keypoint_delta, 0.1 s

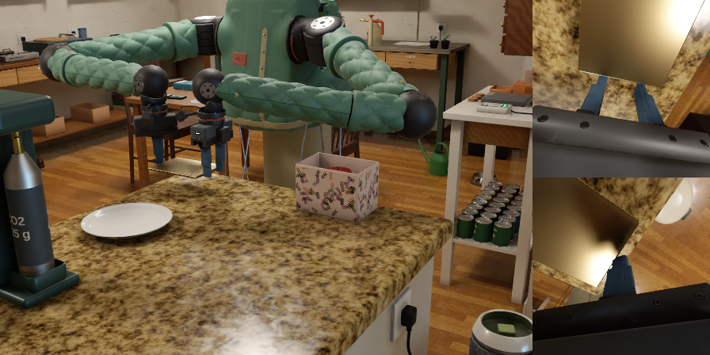R -297 469 1574, 2 100 -1, -98 2 -18, 0. L -144 467 1472, -1 100 1, 56 0 83, 40. Camera 533, -1 32 95, 100 3 0

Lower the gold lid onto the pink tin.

R538474483509499494509500494 L534475486493500499497500507
